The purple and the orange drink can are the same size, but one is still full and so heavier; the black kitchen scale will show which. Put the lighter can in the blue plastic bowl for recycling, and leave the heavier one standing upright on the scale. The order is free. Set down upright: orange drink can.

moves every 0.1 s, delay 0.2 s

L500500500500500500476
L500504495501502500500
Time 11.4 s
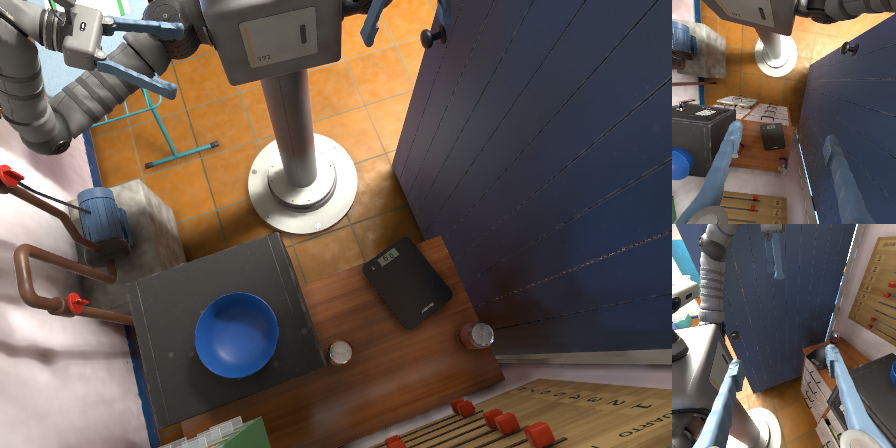C573 R434666379591541499504488401124e344717373 L533655386500600500595500531124e563632452

L500510486502506500500
L501520473504511499500
L501530460505516498500
L501538450506520497500
L500543444507523497500
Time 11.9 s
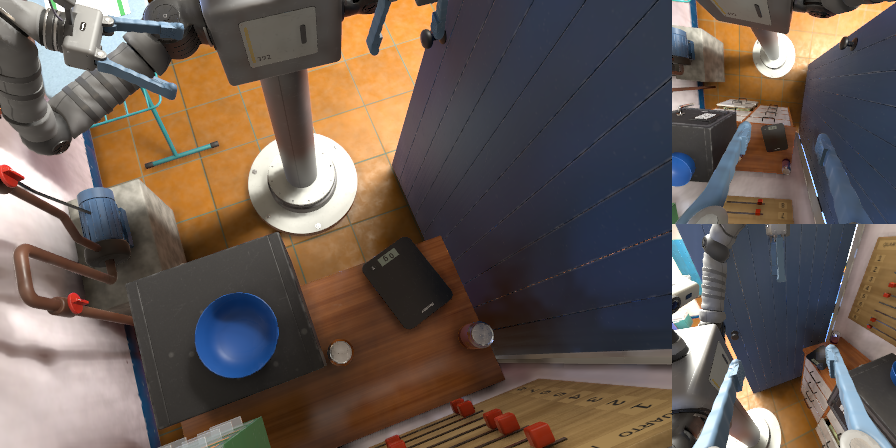C573 R434666379591541499504488401124e344717373 L533659382501600503597499524100e563633448

L501545442507524496500
L502546441507524496500
L503546443506524495500
L505546445506524495500
L508545447506525495500
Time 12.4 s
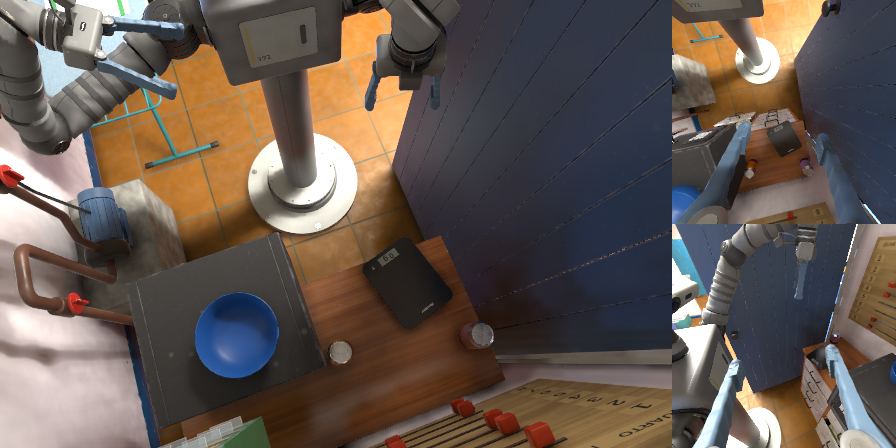C573 R434666379591541499504488401124e344717373 L533675360507599511600493494100e557638429

L510544450506525495500
L512543454506525495500
L514542458506525495500
L517541462506525495500
L520541465506525494500
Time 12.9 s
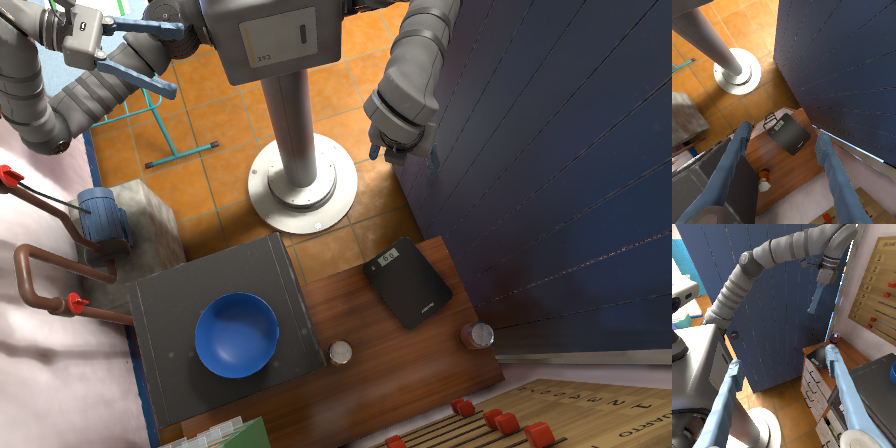C573 R434666379591541499504488401124e344717373 L536693340518597516591490461100e546648410

L522540468506525494500
L523539470506524494500
L524537472506524494500e500529479
L525537473506524494500
L527536474506525494500
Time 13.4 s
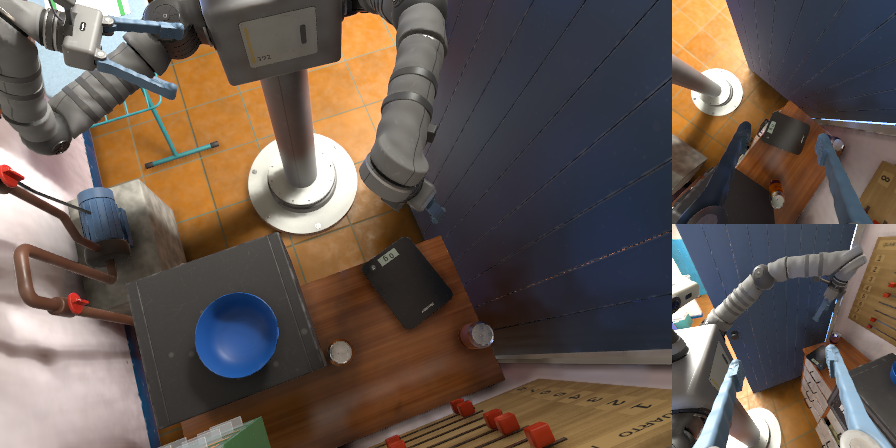C573 R434666379591541499504488401124e344717373 L543707328529594517575488435100e541659398

L527535476506525493500e508526486
L528534476506525493500e511524488
L528534477505524492500
L529533477505524492500
L528533477504524492500
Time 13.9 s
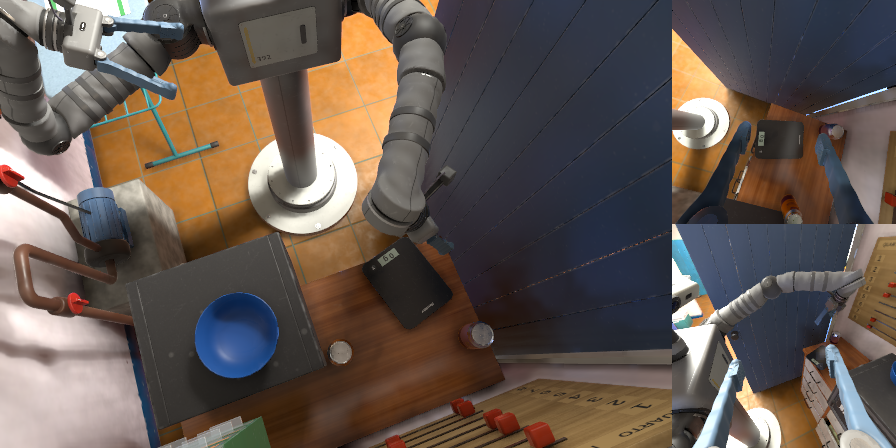C573 R434666379591541499504488401124e344717373 L554723317543589512545490411100e542670391

L528531476504524492500
L529531475503524491500
L529530475503524491500
L528530474502525490500
L527529473502525490500
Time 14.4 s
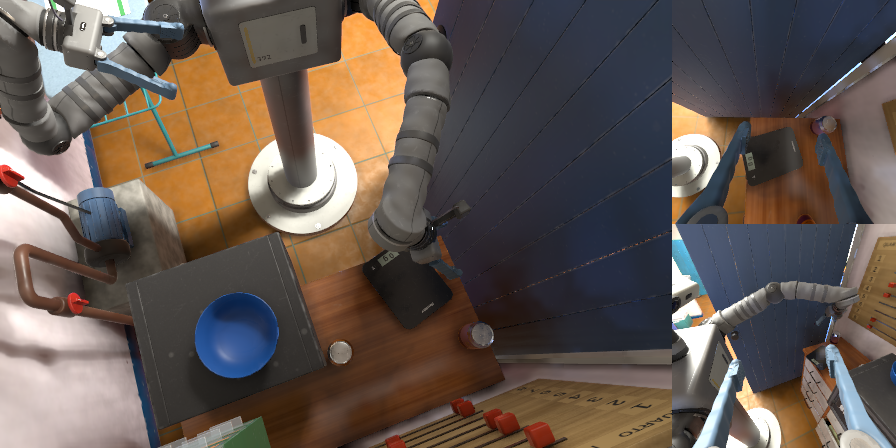C573 R434666379591541499504488401124e344717373 L564734309554584503517492402100e547677389

L527528472501524490500
L526527471500524490500
L526527470500524490500
L525526468499524490500
L524526467499524490500
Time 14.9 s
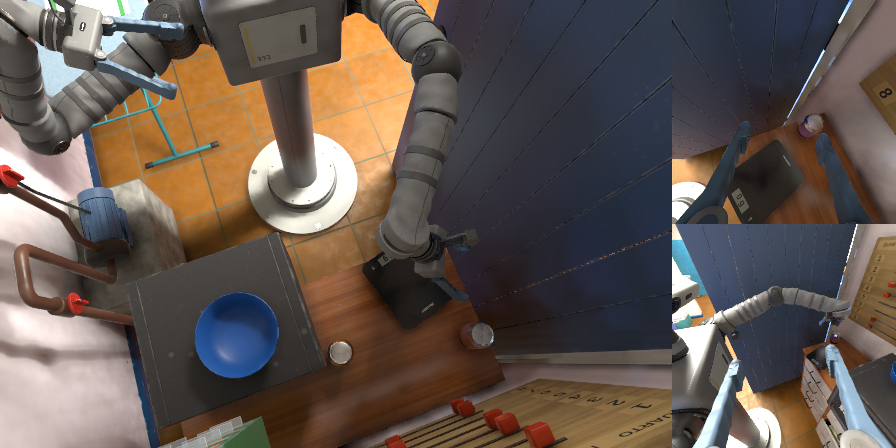C573 R434666379591540499504488401124e344717373 L575746297563576483481495402100e553684388

L524525465498524491500
L524525465497525491500
L523525463496525491500
L522525462495525491500
L522527461495524491500
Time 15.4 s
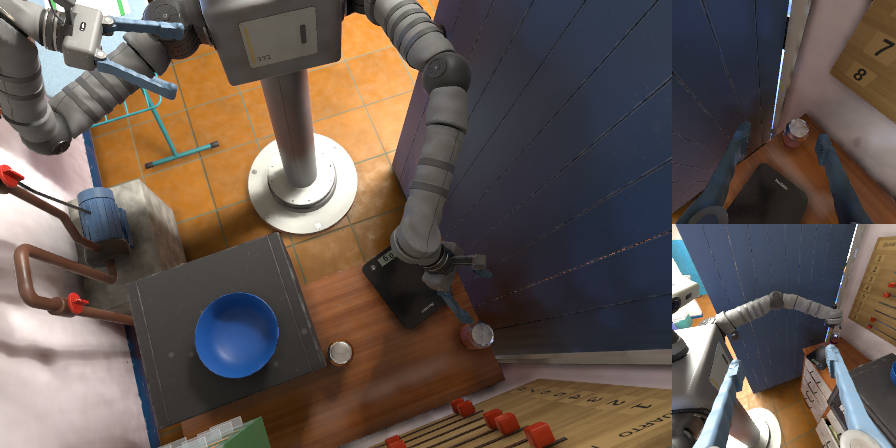C573 R434666379591540499504488401124e344717373 L585756284563567461450498414100e560692388

L521528462494523491500
L519528466495520493500
L515527472495516495500
L510521481497511496500
L506513489
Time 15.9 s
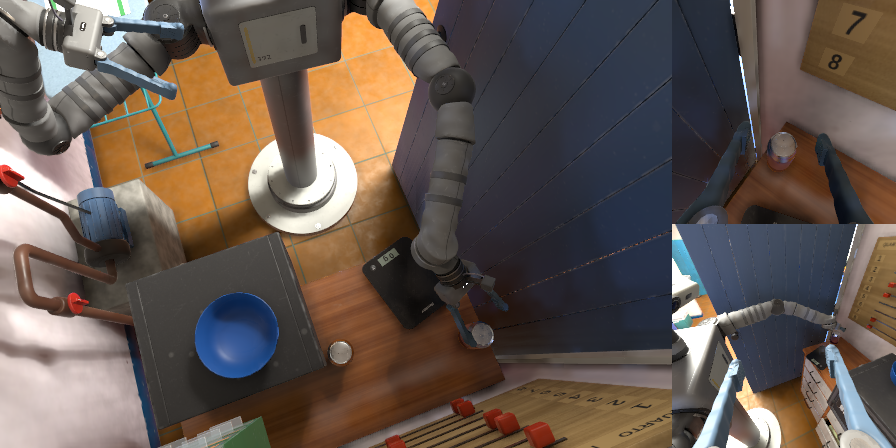C573 R434666379591541499504488401124e344717373 L592767269555558440426500433100e566704388

hold
L501501498499501500500
hold
hold
L500502500
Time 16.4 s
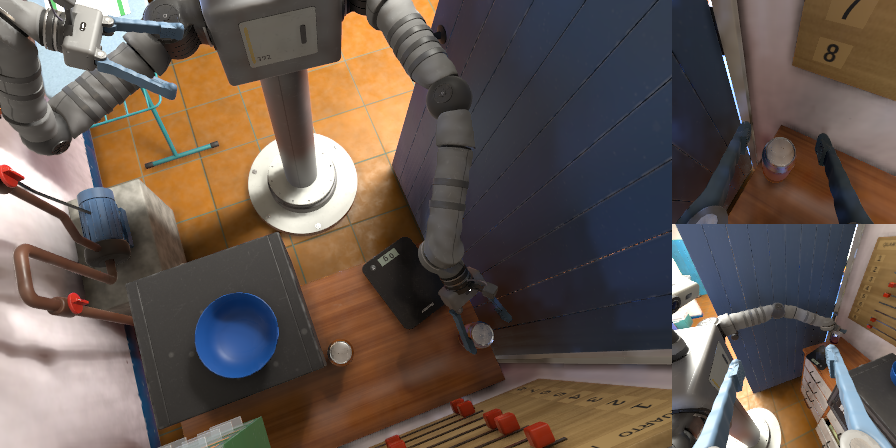C573 R434666379591541499504488401124e344717373 L594771265552555434421500438100e566711388

L500508499
L501518498
L502531496
L503542496
L502545496
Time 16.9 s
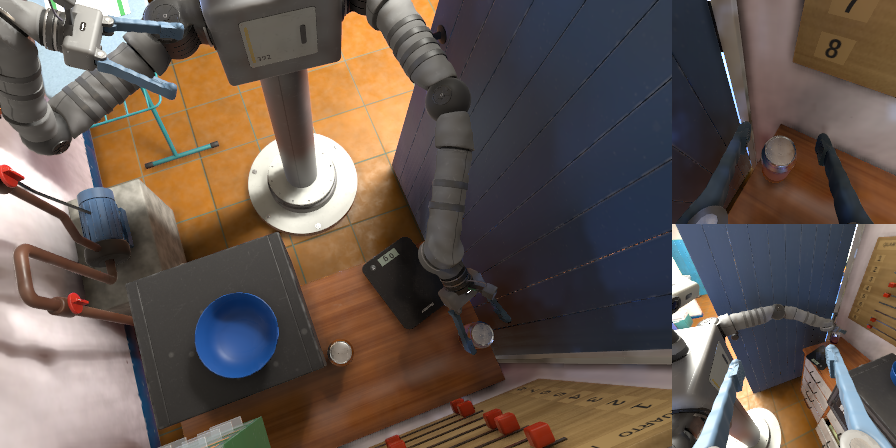C573 R434666379591541499504488401124e344717373 L594774265552555434421500438100e565712388

L502544496
L502536497
L502528498
L501517499
hold
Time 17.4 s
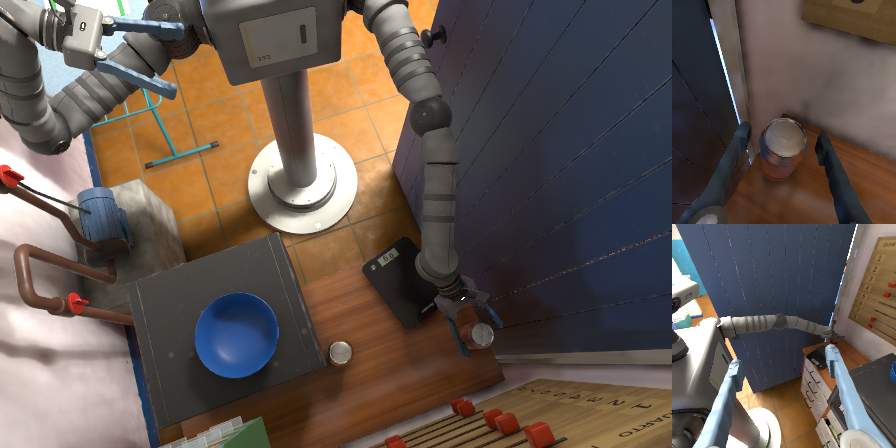C573 R434666379591541499504488401124e344717373 L595790263552555434421500438100e558726385

hold
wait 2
L500500500500500500460
L500500500500500500460
L500500500500500500460
hold
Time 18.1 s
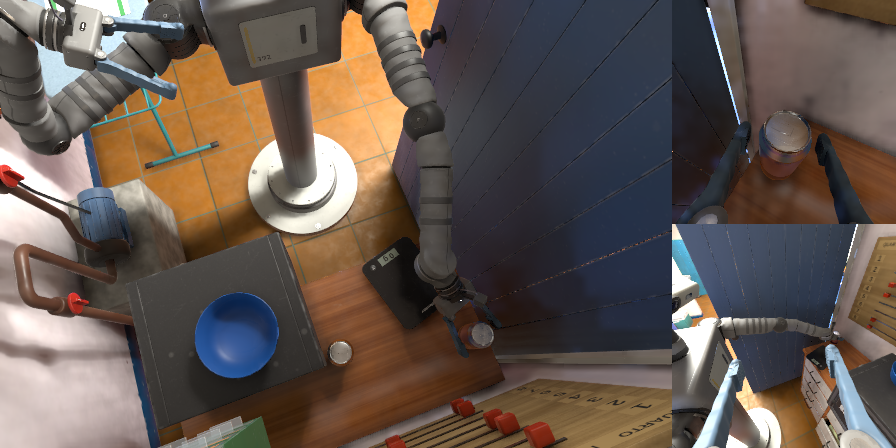C573 R434666379591541499504488401124e344717373 L595793263552555434421500438100e555730385

L500500500500500500471
hold
hold
L500500500500500500493
hold
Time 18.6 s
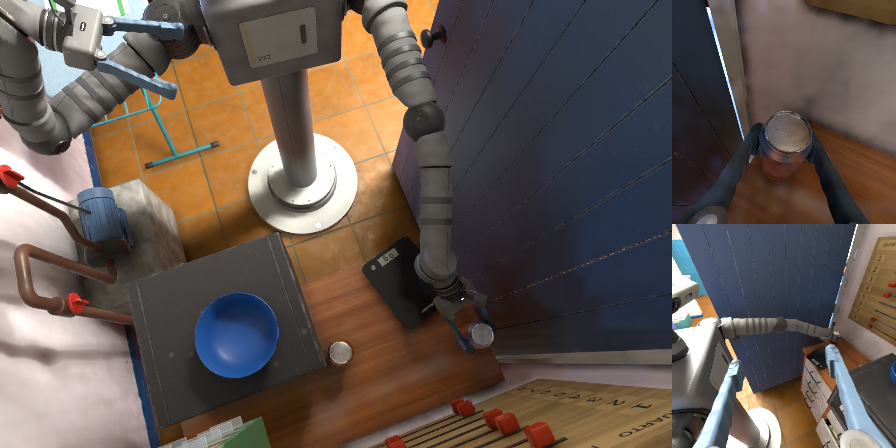C573 R434666379591541499504488401124e344717373 L595793263552555434421500438063e556730385

L500500500500500500504
hold
hold
hold
hold
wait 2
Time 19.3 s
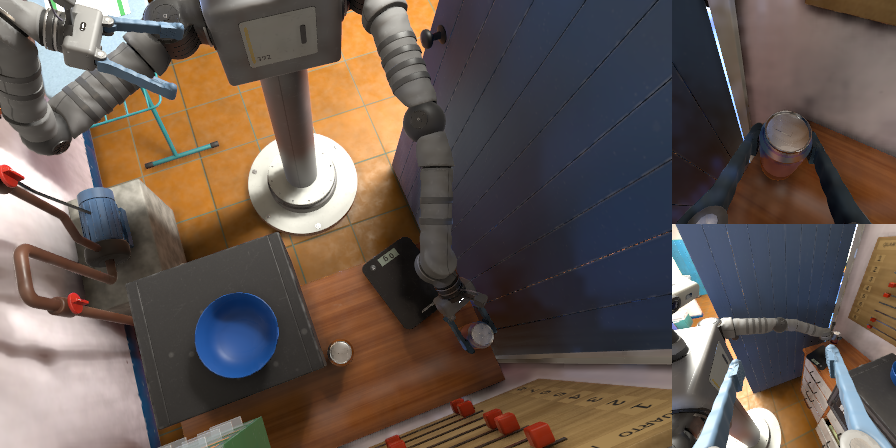C573 R434666379591541499504488401124e344717373 L596793263551555434421500438063e556730385

L499492500
L496483501
L488473505500498500500
L481469510500496500500
L476474513500494500500
L477482513500494500500
L484490510
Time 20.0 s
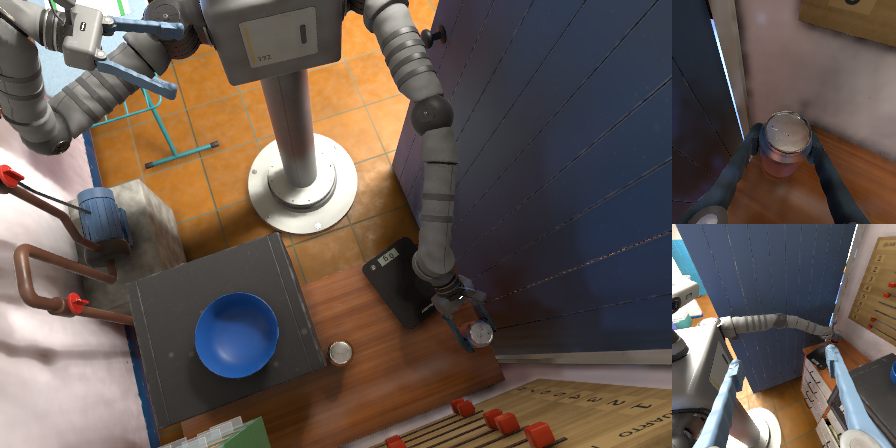C573 R434666379591541499504488401124e344717373 L593787264552555435422500437063e560723385

hold
hold
hold
L500498500
hold
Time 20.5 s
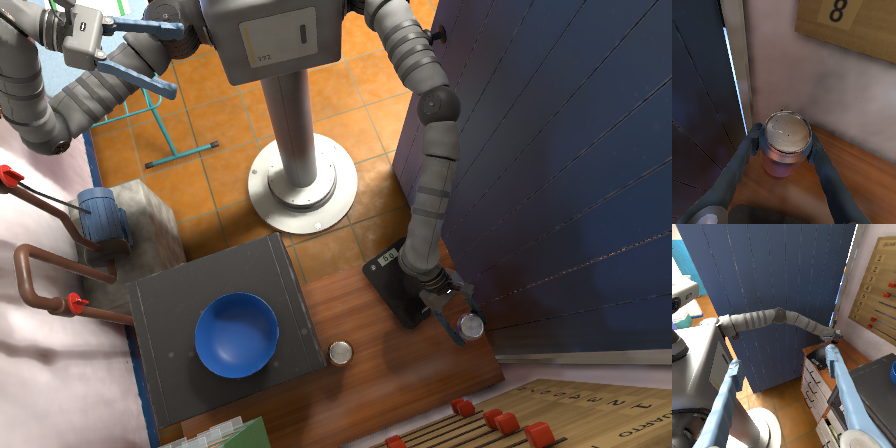C573 R434666379591541499504488401124e344717373 L587783268556555438426500433063e561717386

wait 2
L492497506500498500500
L483495514500496500500
L469493525500493500500e498474499
L459493534500492500500e495469499
L452496542500491500500e493467499
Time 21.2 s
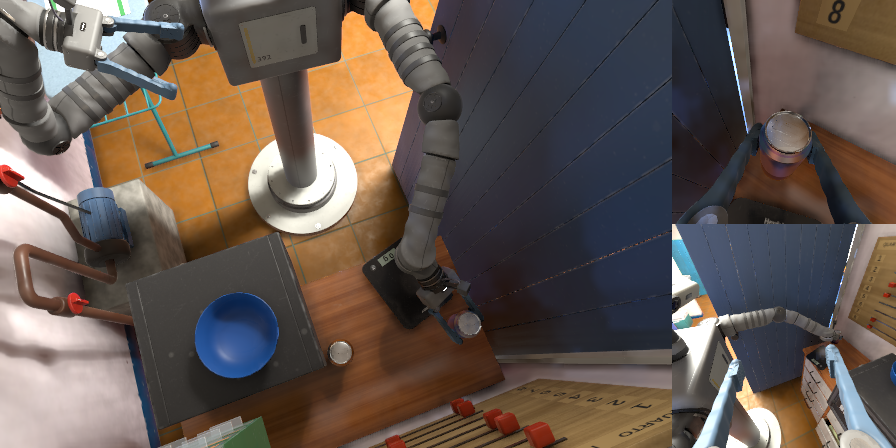C573 R434666379591541499504488401124e344717373 L584782270557554439427499432063e561715386

L451500548501492500500e492469499
L453503552501493500500
L458506552501494500500
L468511542
L479517529
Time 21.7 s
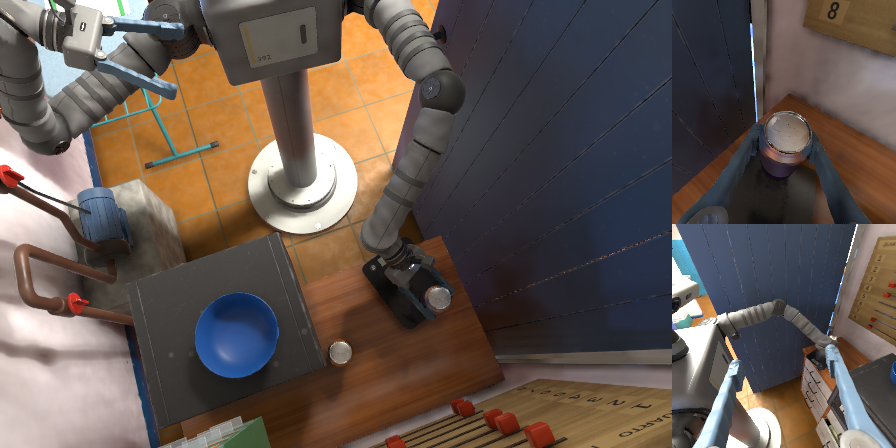C573 R434666379591541499504488401124e344717373 L568781285563554444434500425063e560703386

L489520516
L495519508
L498513503
hold
hold
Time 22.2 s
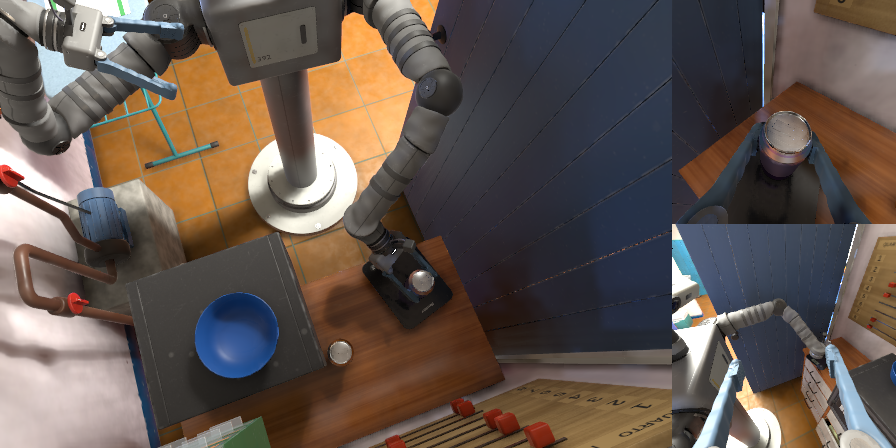C573 R434666379591541499504488401124e344717373 L560788297565555447436500423063e558702385

hold
L500502500500500500521
hold
hold
hold
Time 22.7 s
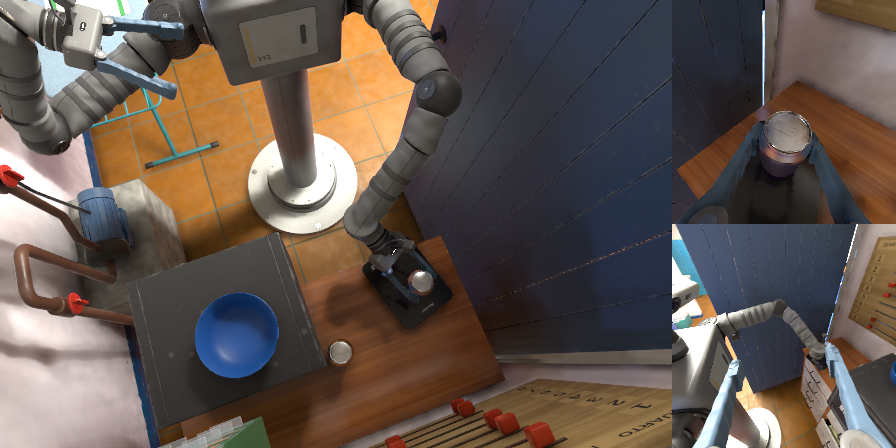C573 R434666379591541499504488401124e344717373 L560789297565554447436500423063e558703385

hold
hold
hold
hold
L499488501
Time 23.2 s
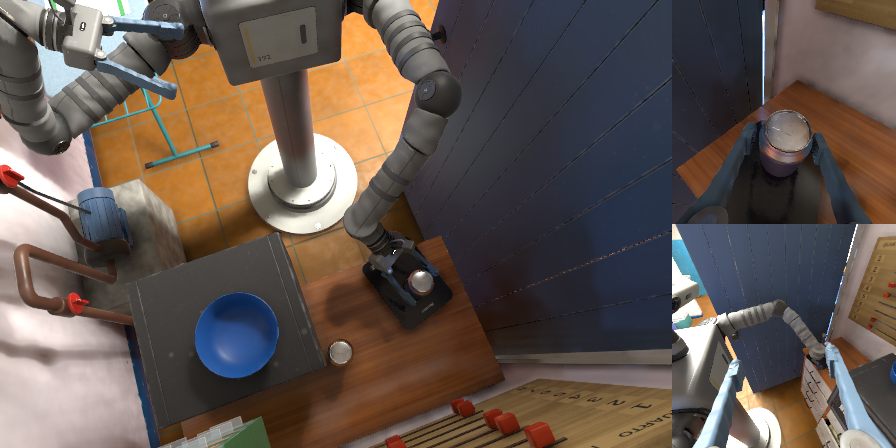C573 R434666379591541499504488401124e344717373 L560789297565554447436500423084e558703385

L499475500501501500500
L500456498501504501500
L500445496503509501500
L500446491504515501500
L498455486505520501500
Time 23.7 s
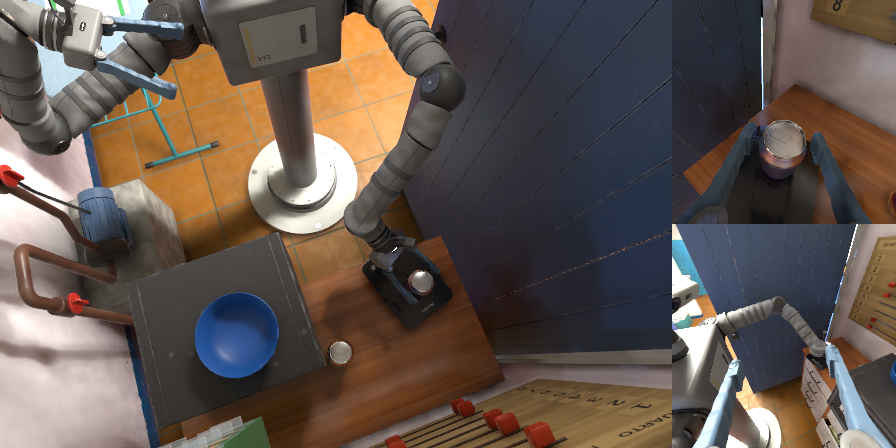C573 R434666379591540499504488401124e344717373 L560781296563555446435500424084e559699386

L496470480506523501500e526482520
L493481475505525501500e523492516
L489490470505526501500e519501511
L484494466503527502500e515508507
L480497461503527502500
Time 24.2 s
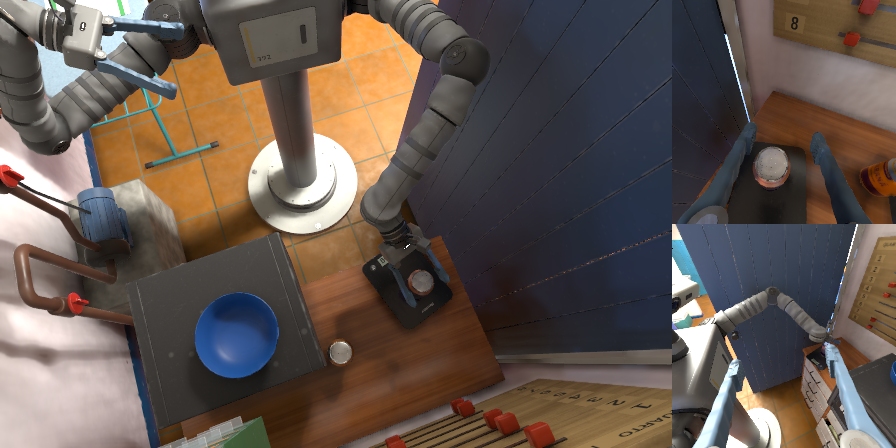C573 R434666379591540499504488401124e344717373 L558767290546560435417504445084e569688393

L475497458501527502500
L471497456501527502500
L466498456500527502500
L462497458499527503500
L458497460497527503500
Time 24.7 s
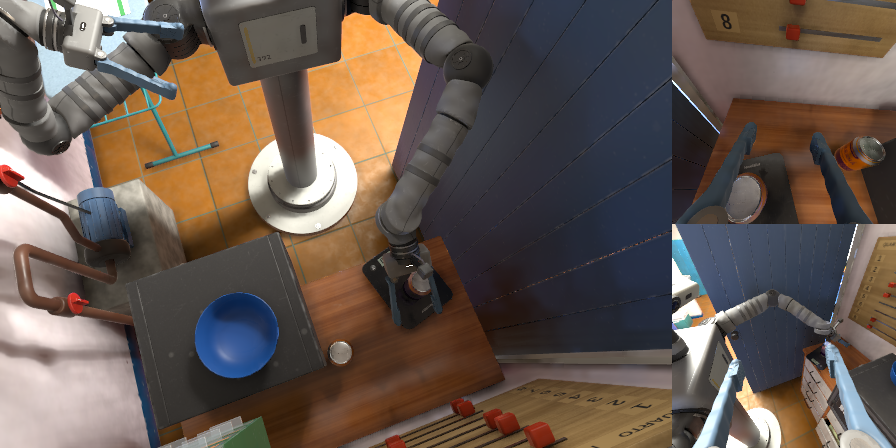C573 R434666379591541499504488401124e344717373 L550765275520564425403504478084e572693394

L454496466496527503500
L450496472494526502500
L447496481493526502500
L445498488492526503500
L444500496491525503500
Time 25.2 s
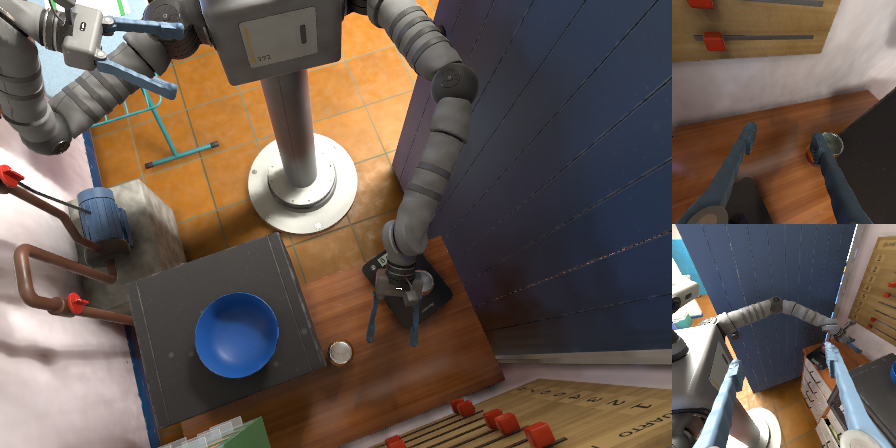C573 R434666379591541499504488401124e344717373 L534764262493562422400501510084e567702389

L445503500491523503500
L454508503492519503500
L465513502494514503500
L480513502496508502500
L490508501
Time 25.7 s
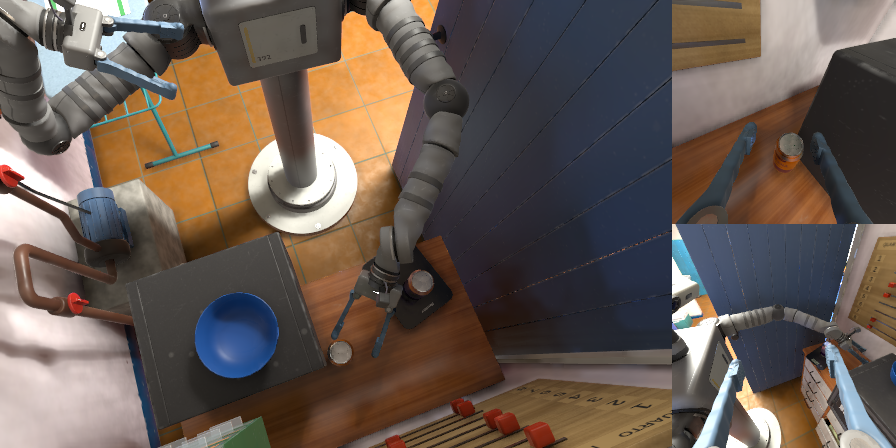C573 R434666379591541499504488401124e344717373 L512765260464552423410500543084e565713387

hold
hold
hold
L499507498500504500496
L498515496500507500500
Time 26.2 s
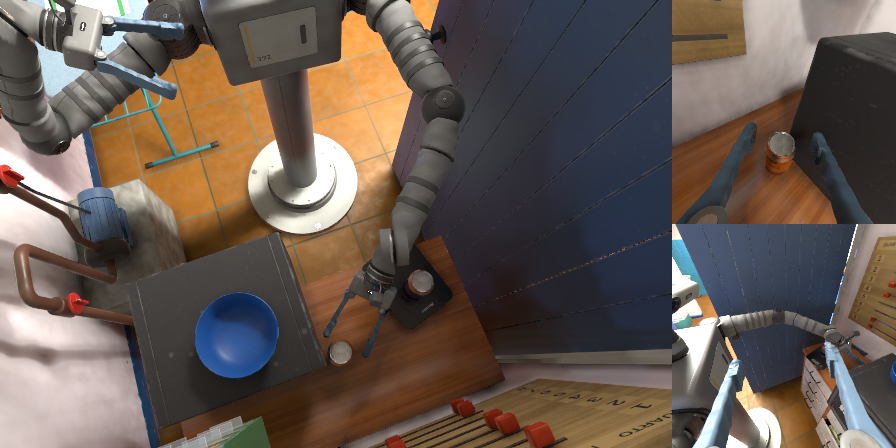C573 R434666379591541499504488401124e344717373 L508767261459550424412500547084e564719387

L496531493500508500500
L494543490500506500500
L493549489
L493549489
L494541491
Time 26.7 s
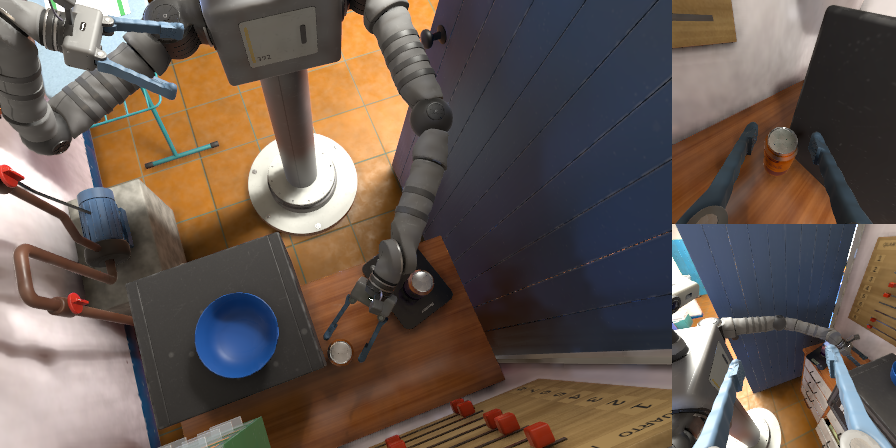C573 R434666379591541499504488401124e344717373 L507774259454550427415500553080e559728386

L495532493
L497520495
hold
hold
hold
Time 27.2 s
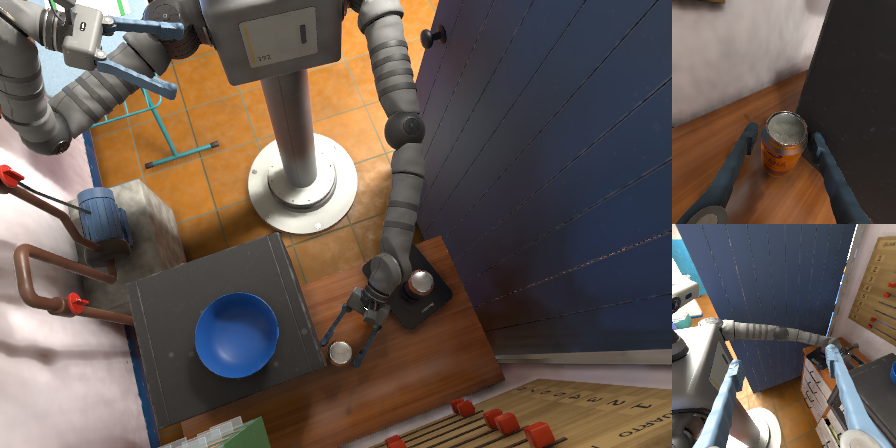C573 R434666379591541499504488401124e344717373 L505790256453550427416500554080e545739384

L500501500
hold
L500500500500500500481
L500500500
hold
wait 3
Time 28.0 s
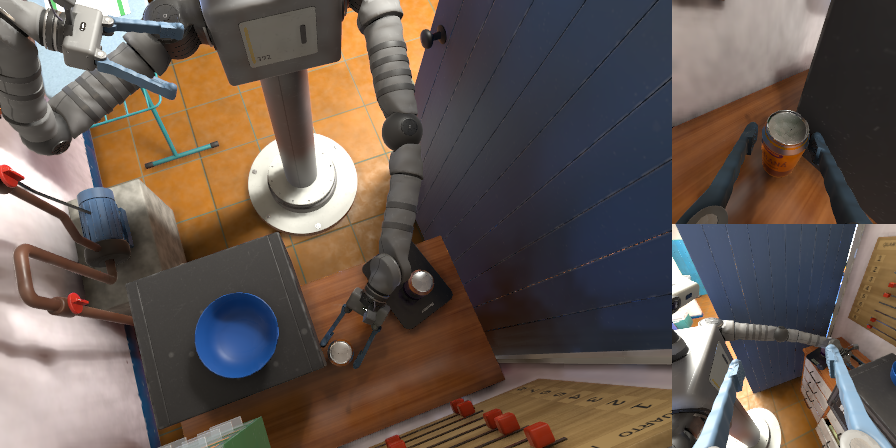C573 R434666379591541499504488401124e344717373 L505791255453550427416500554080e544740384

hold
hold
L500493500500500500497
L501485501
L503475501
L505469502
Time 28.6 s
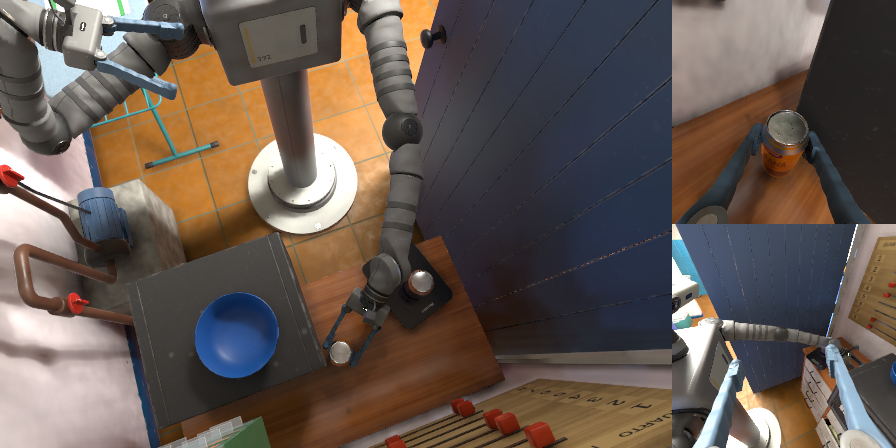C573 R434666379591541499504488401124e344717373 L504790255453550427416500554063e544740384

L504470503
L504474503500501500500
L502484502
L502491501
hold
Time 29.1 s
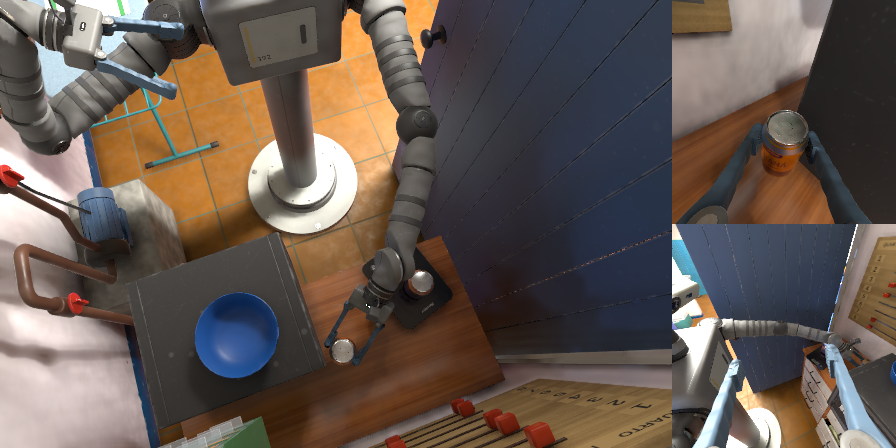C573 R434666379591540499504488401124e344717373 L506779256453550427416500554063e552734384

hold
hold
hold
L501490501
L501477502
L503459504
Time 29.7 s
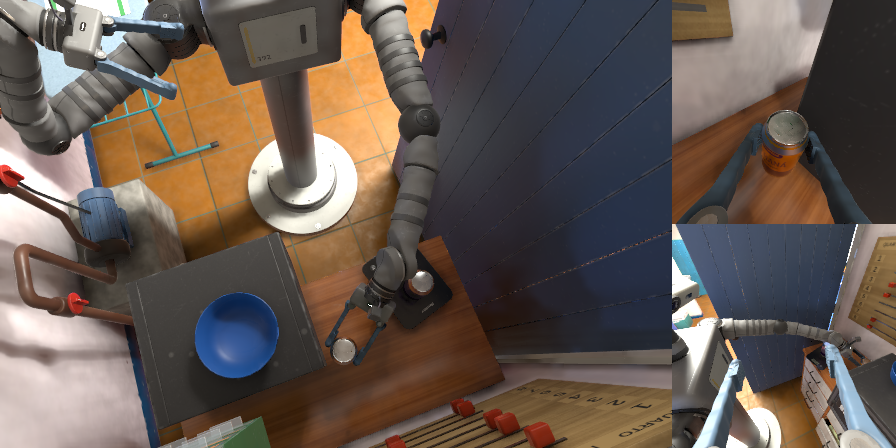C573 R434666379591541499504488401124e344717373 L506778256453550427416500555063e553732385

L503445506
L503435508
L504429509
L503427510
L501426510
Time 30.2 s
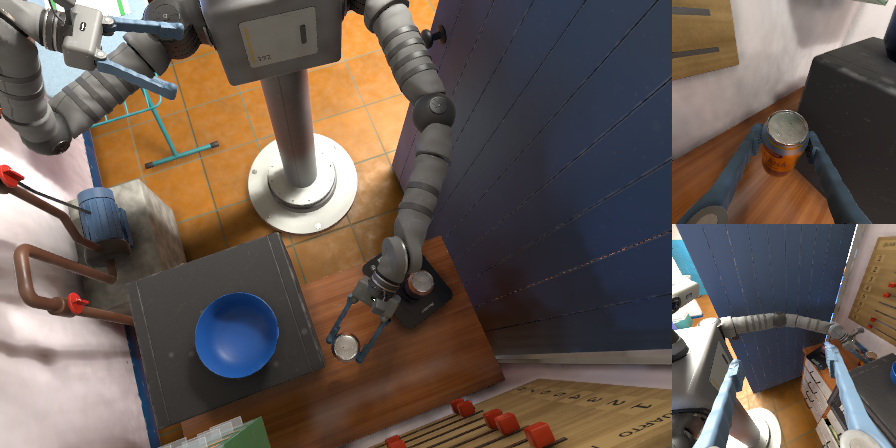C573 R434666379591540499504488401124e344717373 L507763258453550427416500554063e560723385

L498427511
L494427511e505452507
L491428512
L486428512
L479430512
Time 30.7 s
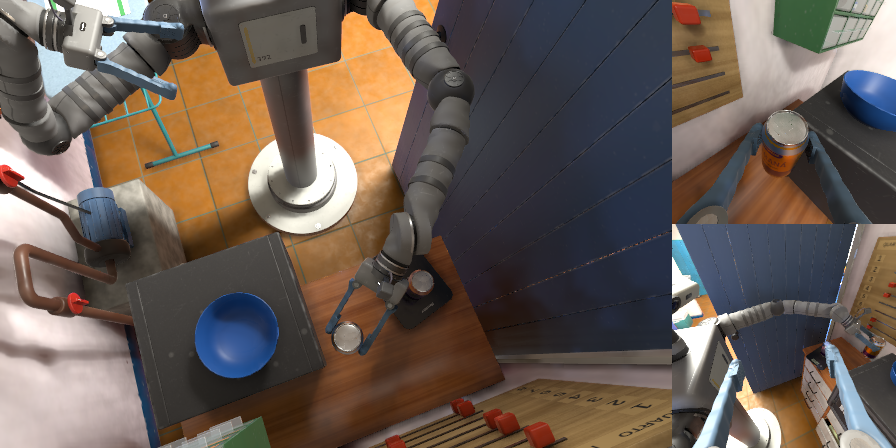C573 R434666379591541499504488401124e344717373 L507732262453550427416500554063e565705388

L471434511500499500500
L461440508
L452447505
L442457501500499500500
L436467498500498500500
